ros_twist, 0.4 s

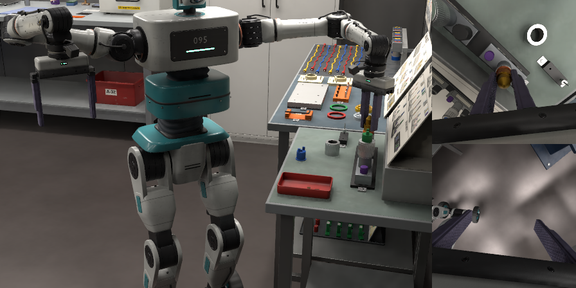R 342 -487 246, 0 0 -100, 0 -100 0, 128. L 482 435 111, 0 0 -100, -99 -17 0, 29. Base. Camera 1883 -815 771, -83 42 -37, 45 89 -1

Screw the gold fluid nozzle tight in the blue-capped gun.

right_twist: {linear: {x: 0.000, y: 0.000, z: 0.000}, angular: {x: 0.00, y: 0.00, z: 0.00}}
right_gripper: {position: 0.128}
left_twist: {linear: {x: 0.000, y: 0.000, z: 0.000}, angular: {x: -0.01, y: -0.01, z: -2.10}}
left_gripper: {position: 0.000}
cmd_vel: {linear: {x: 0.000, y: 0.000}, angular: {z: 0.000}}
